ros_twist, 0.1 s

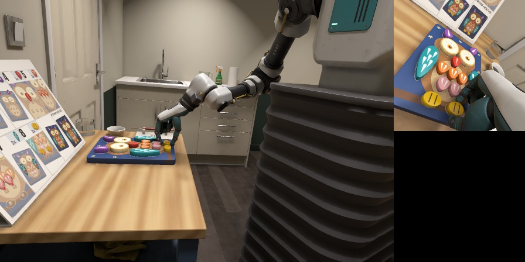R 294 -396 35, 1 0 -100, 87 -49 1, 13, tips 15 27 125, 15 67 126, 7 45 63, -10 42 56, -22 42 51. Base. Camera 595 309 305, -49 -83 -28, -87 48 9

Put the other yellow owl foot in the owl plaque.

twist: {linear: {x: 0.000, y: 0.000, z: 0.000}, angular: {x: 0.00, y: 0.00, z: 0.00}}
gripper: {position: 0.017}
thumb: {thumb_x: 0.000, thumb_y: 0.000, thumb_z: 0.000}
index: {index_x: 0.001, index_y: -0.010, index_z: -0.001}
middle: {middle_x: 0.000, middle_y: 0.000, middle_z: 0.000}
ring: {ring_x: 0.000, ring_y: 0.000, ring_z: 0.000}
little: {little_x: 0.000, little_y: 0.000, little_z: 0.000}
cmd_vel: {linear: {x: 0.000, y: 0.000}, angular: {z: 0.00}}
